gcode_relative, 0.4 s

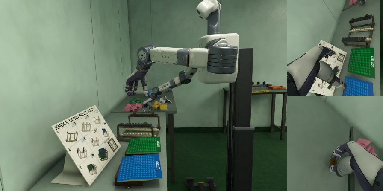R 522 -647 855, 0 0 -100, 99 -15 0, 20, tips 15 29 124, 24 63 125, 7 64 125, -10 40 62, -21 39 56. L 477 294 1174, 0 -1 -100, -64 77 0, 96, tips 15 12 123, 21 -106 124, 4 -106 125, -13 -107 122, -28 -104 102. Base. Camera 357 1312 1336, 10 -98 -16, -99 -9 -5

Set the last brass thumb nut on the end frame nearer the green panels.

T1 G91 G1 X12.3 Y86.6 Z36.2 A0.0 B-0.2 C14.7 S4.0
T1 M100 (thumb) 0.7 3.0 -1.2
T1 M100 (index) -0.1 -1.5 -0.8
T1 M100 (middle) -0.7 -2.3 -0.8
T1 M100 (ring) 0.1 -0.1 -1.7
T1 M100 (little) -0.6 0.5 -2.6
